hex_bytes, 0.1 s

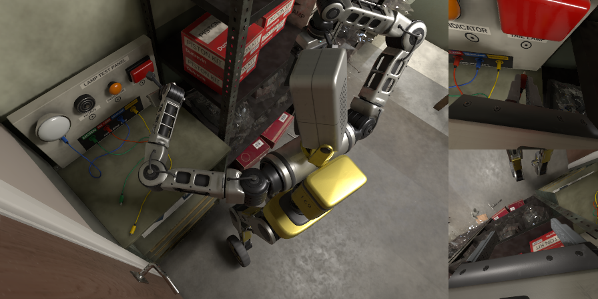R 309 675 690, -3 100 1, -84 -3 -54, 110. L -216 914 715, -44 72 54, 77 0 64, 12. Base. Camera 1094, 6 89 46, 100 -7 0

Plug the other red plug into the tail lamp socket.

80080080080080080000086281288C8678577A5FFE800800800
